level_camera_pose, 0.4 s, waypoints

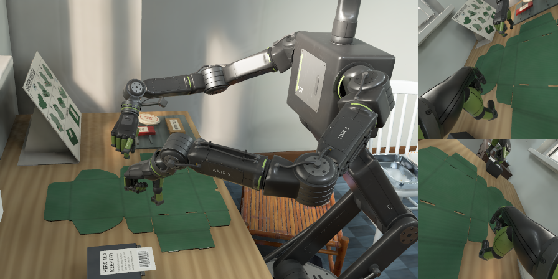R -207 696 1315, -1 99 -12, -8 -12 -99, 29, tips 16 17 107, 16 77 107, 6 44 74, -10 40 66, -21 39 60. L -116 636 989, -6 100 7, 75 9 -65, 28, tips 16 -17 107, 16 -77 107, 6 -44 74, -10 -40 66, -22 -39 60. Base. Camera 739, 3 42 91, 100 -7 0
R448674579499599488492488401029t500500500i500500500m500500500r500500500l500500500 L471659497494600507575509435028t500500500i500500500m500500500r500500500l500500500 B500500500

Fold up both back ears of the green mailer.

R448677579499599488492488401029m500500499r500500499l500500499 L468675496493599509555511417028r500500499l501500499
